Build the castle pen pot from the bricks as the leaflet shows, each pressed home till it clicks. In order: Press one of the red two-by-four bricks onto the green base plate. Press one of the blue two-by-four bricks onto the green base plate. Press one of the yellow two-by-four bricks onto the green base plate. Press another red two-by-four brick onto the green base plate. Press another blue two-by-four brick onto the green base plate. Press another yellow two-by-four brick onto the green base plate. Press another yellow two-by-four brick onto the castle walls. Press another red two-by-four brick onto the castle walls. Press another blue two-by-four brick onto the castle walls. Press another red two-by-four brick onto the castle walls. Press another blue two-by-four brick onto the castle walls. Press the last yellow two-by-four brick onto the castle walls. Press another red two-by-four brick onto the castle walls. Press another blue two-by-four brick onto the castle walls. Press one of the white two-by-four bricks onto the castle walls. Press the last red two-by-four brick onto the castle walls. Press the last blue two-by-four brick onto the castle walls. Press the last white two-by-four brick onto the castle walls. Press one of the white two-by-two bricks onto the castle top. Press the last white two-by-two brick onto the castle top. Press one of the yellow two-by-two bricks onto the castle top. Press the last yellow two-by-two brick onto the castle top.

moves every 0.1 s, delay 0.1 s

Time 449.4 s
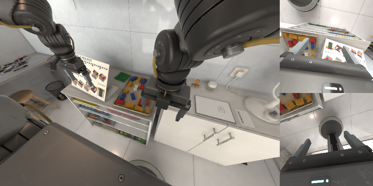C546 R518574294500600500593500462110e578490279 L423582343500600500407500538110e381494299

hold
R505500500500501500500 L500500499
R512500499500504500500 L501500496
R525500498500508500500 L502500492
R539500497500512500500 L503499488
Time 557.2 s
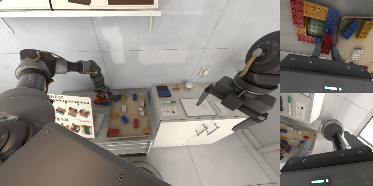C546 R566574292500600500561500421110e617491257 L424656378500600500599500487030e391552338

L500502500
L500501499
hold
hold
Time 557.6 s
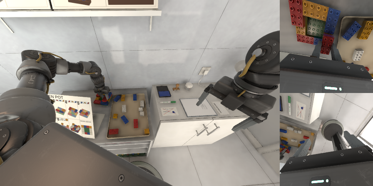C546 R566574292500600500561500421110e617491257 L424657378500600500599500487030e392553338

hold
L500503499
L499507498
L499510499
L500512500
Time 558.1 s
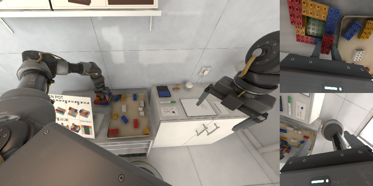C546 R566574292500600500561500421110e617491257 L424658378500600500599500487030e392554338

L501511501
L500509500
L500505500
hold
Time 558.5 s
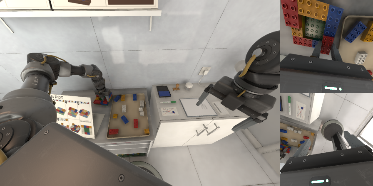C546 R566574292500600500561500421110e617491257 L424663378500600500599500487030e393557339

hold
hold
L500500500
L500498500
L500500501
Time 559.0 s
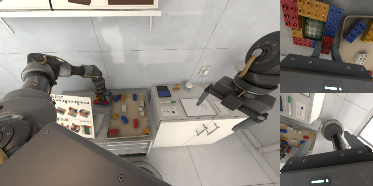C546 R566574292500600500561500421110e617491257 L424663378500600500599500487030e393557339

L500502500
hold
hold
L500502500
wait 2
L500508500
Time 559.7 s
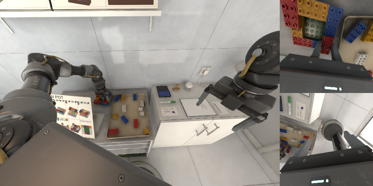C546 R566574292500600500561500421110e617491257 L424663378500600500599500487030e393557339

L500513500
L500515500
hold
L500507500
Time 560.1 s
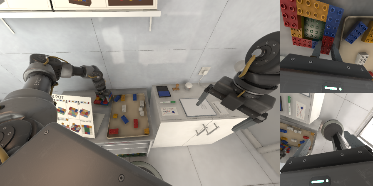C546 R566574292500600500561500421110e616491258 L423664379500600500599501487030e394558341

L500502500
L500501500
hold
L500500499
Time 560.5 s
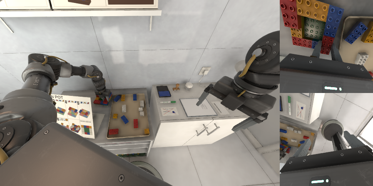C546 R566574292500600500561500421110e617491257 L424664378500600500599500487030e393557339

hold
hold
L500500500500500500512
hold
hold
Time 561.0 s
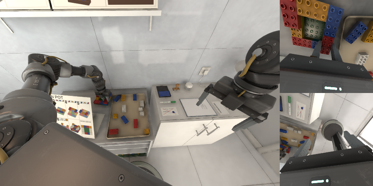C546 R566574292500600500561500421110e617491257 L424664378500600500599501487033e393557339

hold
L500497500
L500488500
L502480500500501500500
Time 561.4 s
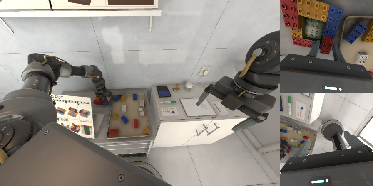C546 R566574292500600500561500421110e617491257 L424663378500600500599500487042e393557339

L507481502500503500500
L515487506499506500497
L530494514499512500500
L540500518500517500500e538497519
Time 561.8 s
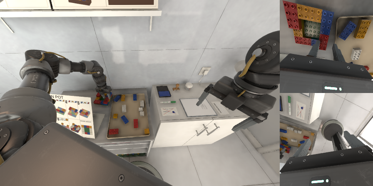C546 R566574292500600500561500421110e617491257 L429656380500600500598500480042e394554340

L540505518500517500500
L534508515500515500500
L522513509500510500500
L510514505501505500500
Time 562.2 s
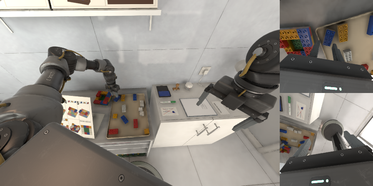C546 R566574292500600500561500421110e616490257 L444658387500600499591500458039e410554347

L503511502
L500506500
hold
hold
